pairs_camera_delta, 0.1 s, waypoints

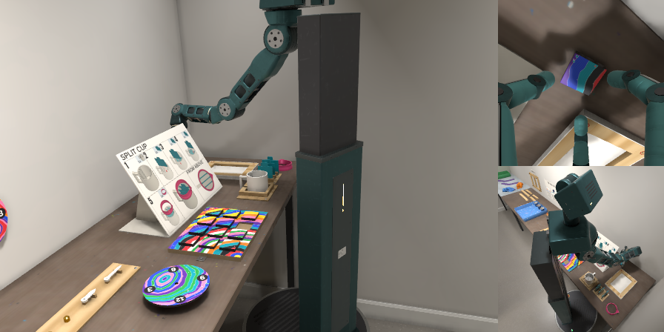R -294 13 1706, 6 95 32, 23 -32 92, 70, tips 0 -43 152, 38 22 153, -37 21 152. Base. Camera 602, -6 -94 -33

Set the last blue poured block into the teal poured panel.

position x=-1 y=+9 z=+2 rotation rx=+0.3 ry=-1.0 rz=-0.4 grip=-1 thumb thumb_x=+0 thumb_y=+0 thumb_z=+0 index index_x=+0 index_y=+0 index_z=-1 middle middle_x=+1 middle_y=+0 middle_z=+0 | base forward=+0 left=+0 turn_left=+0.0
